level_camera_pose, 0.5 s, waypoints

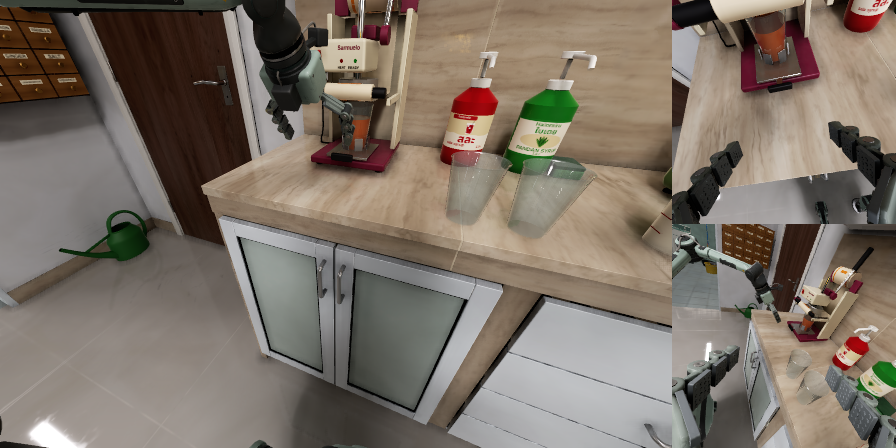R 308 -56 160, -58 37 73, 75 -10 65, 116. L -35 132 503, 21 81 55, 94 0 -34, 116. Camera 1100, 0 56 83, 100 0 0
R577486290442537573575490565116 L491533376521581555594500466116

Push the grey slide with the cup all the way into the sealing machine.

done
